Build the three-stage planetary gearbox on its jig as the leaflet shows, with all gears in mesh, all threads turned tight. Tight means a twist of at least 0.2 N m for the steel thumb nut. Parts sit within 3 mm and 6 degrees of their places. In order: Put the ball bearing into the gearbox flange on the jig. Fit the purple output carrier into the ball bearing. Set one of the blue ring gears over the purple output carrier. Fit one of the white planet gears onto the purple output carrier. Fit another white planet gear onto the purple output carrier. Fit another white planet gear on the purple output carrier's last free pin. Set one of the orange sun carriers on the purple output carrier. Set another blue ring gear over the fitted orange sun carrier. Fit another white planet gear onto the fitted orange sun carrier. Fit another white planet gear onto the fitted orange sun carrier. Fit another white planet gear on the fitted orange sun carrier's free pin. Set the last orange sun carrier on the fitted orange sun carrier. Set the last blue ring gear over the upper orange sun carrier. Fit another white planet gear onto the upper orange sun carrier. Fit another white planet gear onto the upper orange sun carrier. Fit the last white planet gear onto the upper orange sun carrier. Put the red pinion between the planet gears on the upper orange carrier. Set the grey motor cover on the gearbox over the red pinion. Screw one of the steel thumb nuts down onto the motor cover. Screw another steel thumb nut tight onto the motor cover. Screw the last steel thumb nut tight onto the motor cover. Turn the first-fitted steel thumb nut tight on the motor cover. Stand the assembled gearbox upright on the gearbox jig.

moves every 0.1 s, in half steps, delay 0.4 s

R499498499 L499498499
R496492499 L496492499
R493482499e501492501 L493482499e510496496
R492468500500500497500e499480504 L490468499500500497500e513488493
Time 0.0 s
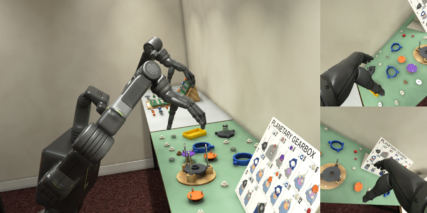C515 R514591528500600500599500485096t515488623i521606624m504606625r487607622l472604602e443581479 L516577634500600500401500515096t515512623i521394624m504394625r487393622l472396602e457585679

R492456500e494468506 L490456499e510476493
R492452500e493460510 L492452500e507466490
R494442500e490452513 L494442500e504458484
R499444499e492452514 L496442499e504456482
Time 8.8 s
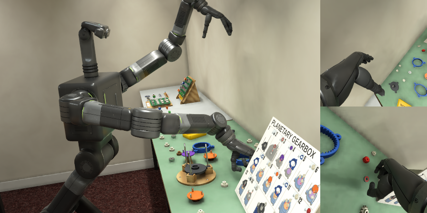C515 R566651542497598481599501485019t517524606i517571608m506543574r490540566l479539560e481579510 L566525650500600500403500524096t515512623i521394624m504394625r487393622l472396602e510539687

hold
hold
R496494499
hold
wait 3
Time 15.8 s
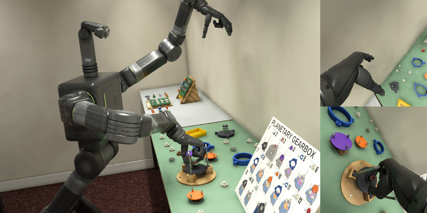C515 R521644562506598482592502540009t518530607i518562608m506545563r490543556l478542551e465575491 L566524650500600500403500524096t515512623i524395624m506394625r490460566l479461560e510539687

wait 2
R497498500501500501500
R497500500
R497502500
R497506500
R499506501
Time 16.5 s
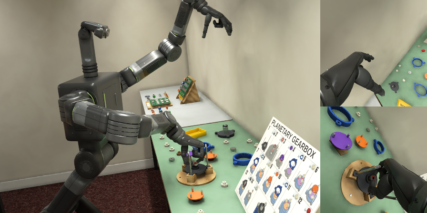C515 R521645562506598482592502540009t518530607i518562608m506545563r490543556l478542551e465575491 L566524650500600500403500524096t515512623i524395624m506394625r490460566l479461560e510539687

R500506500
R499504499
hold
R497502500
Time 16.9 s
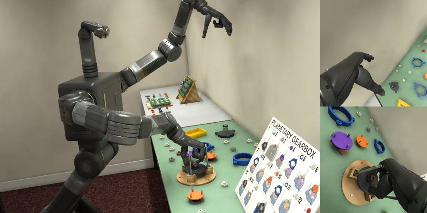C515 R520646562505598482592503540009t518530607i518562608m506545563r490543556l478542551e465575491 L566524650500600500403500524096t515512623i524395624m506394625r490460566l479461560e510539687

hold
hold
hold
Rt500504497i501496498 L493512490t500497501i500506501m500503500e499508510
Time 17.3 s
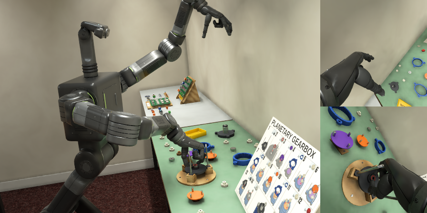C515 R521647562505598482592503540009t518530607i518562608m506545563r490543556l478542551e465576491 L566524650500600500403500524096t515512623i524395624m506394625r490460566l479461560e510539687

Rt500501499i500498499 L487530479t500492501i500508501m500508500e498518523
Rt500499500i500501500 L481554465500498500500t500488501i500507501m500512500e495524534
Rt500498500i500501500 L476570452t500494500i500505500m500505500e490524543
R499498499t500497500i500502500 L472588443500498500500t500496500i500504500m500505500e489522540
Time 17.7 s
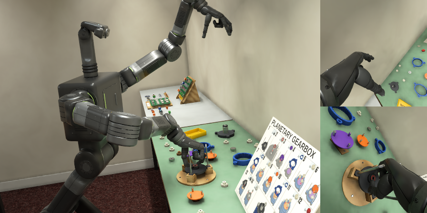C515 R521647562505598482592503540009t518530607i518562608m506545563r490543556l478542551e465576491 L565525650500600500403500524096t515512623i524395624m506394625r490460566l479461560e510539687

R499494499t500497500i500504500m500500501 L469596437500496500500t500492501i500505500m500504500l500500499e496532530
R499488499t499496500i499506500m500499505r500498503l500500503 L466604434499496501500t500498500i500501500m500502500l501500500e506544517
R499474499t499498500m500499506r500498506l501498505 L465604433499496501500
R499452499501504501500m500500506r500499504l501497506 L463604437l500500501
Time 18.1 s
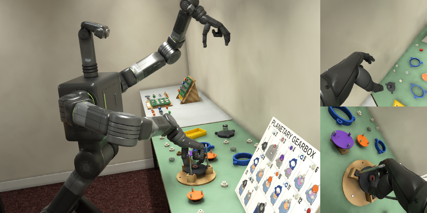C515 R521647563505598482592503540010t518529607i518562608m506545563r490543556l478542551e465576491 L562537642500600500403500523083t515502624i524404626m506404625r490460566l479461560e509543693

R499430499501510501500m500500506r500500503l500499503 L459604439500496500500
R500404497504516501500i500500499m500499505r500500502l500500502 L455604443500496500500
R503388494507520501500m500499504l500500502 L451604447500494500500
R511380486507524501500r500500502 L448604450e512536484
